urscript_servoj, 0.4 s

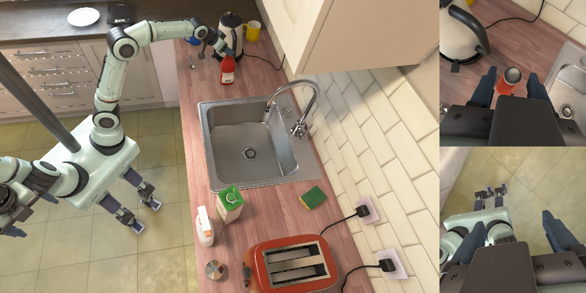R joints 5 -22 16 99 -15 100 6, 194 -241 1215, 0 0 -100, 0 -100 0, 94. L joints 44 5 -16 78 -7 34 5, 239 729 1132, 30 62 -72, 90 -44 0, 52. Torso joints 325. Camera 687 -135 1899, -23 44 -87, 86 52 4
servoj([0.0825, -0.3840, 0.2801, 1.7252, -0.2605, 1.7428, 0.1115]) # right
rq_move(0) # right
servoj([0.7721, 0.0792, -0.2839, 1.3664, -0.1285, 0.5852, 0.0872]) # left
rq_move(114) # left
set_torso([0.325])

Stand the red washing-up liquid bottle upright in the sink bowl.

servoj([0.8063, 0.1713, -0.2846, 1.3051, -0.0600, 0.5510, 0.0403]) # left
